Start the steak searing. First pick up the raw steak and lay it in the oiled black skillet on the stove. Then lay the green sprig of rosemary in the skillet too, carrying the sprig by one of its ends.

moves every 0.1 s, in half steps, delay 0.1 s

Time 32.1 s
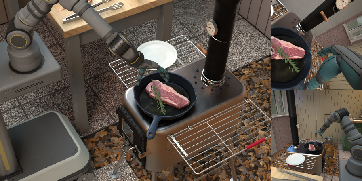C546 R522805563511598483598492518081t512484601i517591603m503595602e431731604

hold
hold
hold
hold
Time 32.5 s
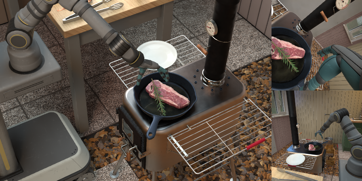C546 R522805563511598483598492518081t512484601i517591603m503595602e431731604

hold
hold
hold
hold
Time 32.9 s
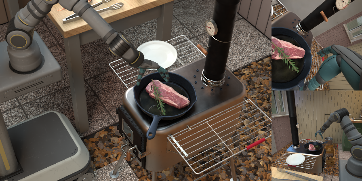C546 R522805563511598483598492518081t512484601i517591603m503595602e431731604

hold
hold
hold
hold
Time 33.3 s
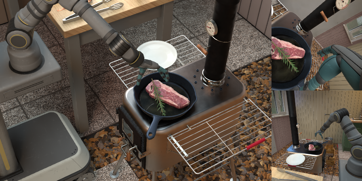C546 R522805563511598483598492518081t512484601i517591603m503595602e431731604

hold
hold
hold
hold
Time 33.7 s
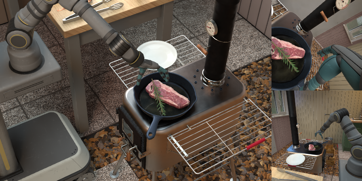C546 R522805563511598483598492518081t512484601i517591603m503595602e431731604

hold
hold
hold
hold
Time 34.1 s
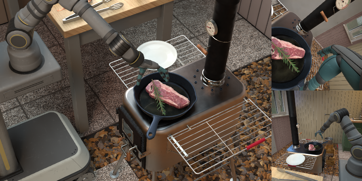C546 R522805563511598483598492518081t512484601i517591603m503595602e431731604

hold
hold
hold
hold
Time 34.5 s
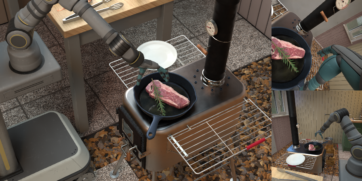C546 R522805563511598483598492518081t512484601i517591603m503595602e431731604

hold
hold
hold
hold
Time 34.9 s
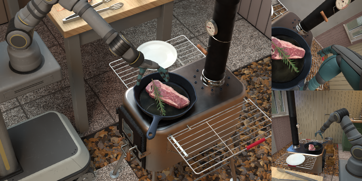C546 R522805563511598483598492518081t512484601i517591603m503595602e431731604

hold
hold
hold
hold
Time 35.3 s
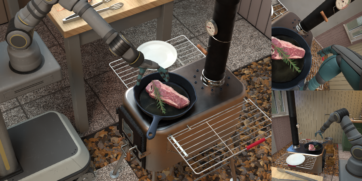C546 R522805563511598483598492518081t512484601i517591603m503595602e431731604

hold
hold
hold
hold
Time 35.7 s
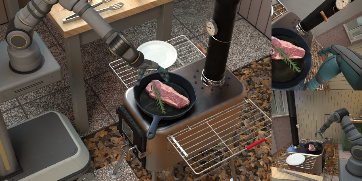C546 R522805563511598483598492518081t512484601i517591603m503595602e431731604

hold
hold
hold
hold
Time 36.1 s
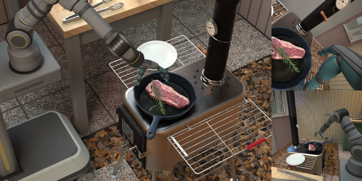C546 R522805563511598483598492518081t512484601i517591603m503595602e431731604

hold
hold
hold
hold
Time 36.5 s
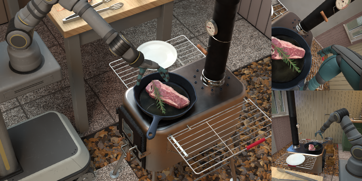C546 R522805563511598483598492518081t512484601i517591603m503595602e431731604

hold
hold
hold
hold
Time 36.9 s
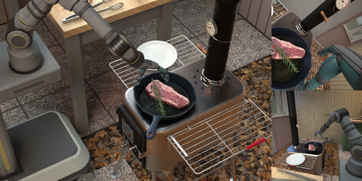C546 R522805563511598483598492518081t512484601i517591603m503595602e431731604

hold
hold
hold
hold
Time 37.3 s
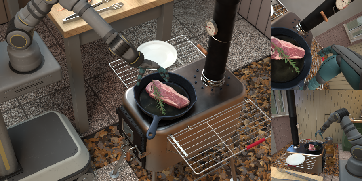C546 R522805563511598483598492518081t512484601i517591603m503595602e431731604

hold
hold
hold
hold
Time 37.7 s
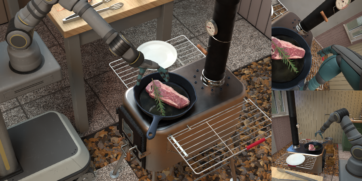C546 R522805563511598483598492518081t512484601i517591603m503595602e431731604

hold
hold
hold
hold
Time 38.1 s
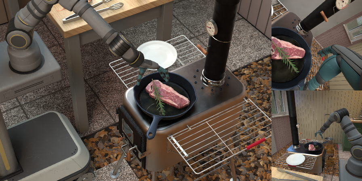C546 R522805563511598483598492518081t512484601i517591603m503595602e431731604

hold
hold
hold
hold
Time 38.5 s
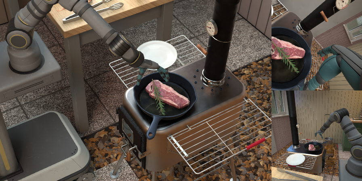C546 R522805563511598483598492518081t512484601i517591603m503595602e431731604

hold
hold
hold
hold
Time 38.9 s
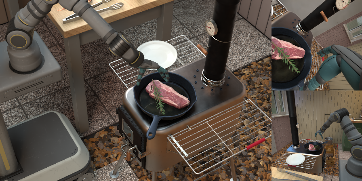C546 R522805563511598483598492518081t512484601i517591603m503595602e431731604

hold
hold
hold
hold
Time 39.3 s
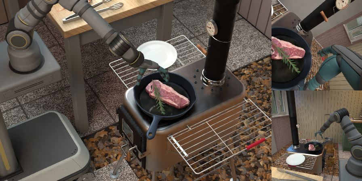C546 R522805563511598483598492518081t512484601i517591603m503595602e431731604

hold
hold
hold
hold
